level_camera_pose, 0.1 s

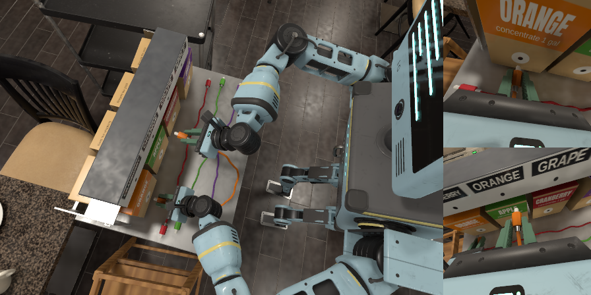R -48 691 273, -76 60 24, 30 0 95, 20. L -139 862 94, -78 60 18, 23 0 97, 20. Base. Camera 1717, 8 94 33, 100 -9 0
R488673318424560524530500595020 L465716274422560518523500597020 B500500500

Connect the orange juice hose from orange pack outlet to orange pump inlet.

R477674315422560520525500597000 L465716274422560518523500597000
